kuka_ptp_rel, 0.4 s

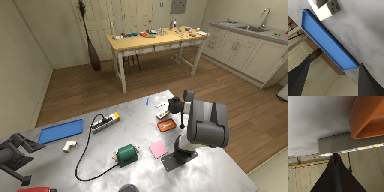R joints -36 -19 154 -2 55 -29, 338 -406 39, 82 11 -57, -14 99 -1, 8. L joints -33 -24 136 39 53 1, 306 334 105, 65 -30 -69, -19 82 -54, 75. Camera -83 -33 652, 68 -29 -67, -39 -92 0

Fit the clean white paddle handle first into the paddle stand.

R: PTP_REL {A1 0.00, A2 0.01, A3 0.15, A4 -0.10, A5 -0.07, A6 0.01}
R: GRIP(40.6)
